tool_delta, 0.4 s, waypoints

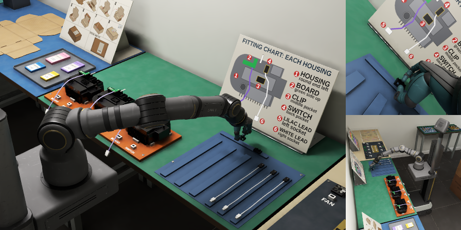R 233 1043 1448, 0 100 0, 71 0 71, 5, tips 15 26 91, 15 50 92, 6 37 54. Base. Camera 1079, -1 55 84, 100 1 0

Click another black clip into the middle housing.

R536451420500500500495t501507497i501493497m500501499 B501501500
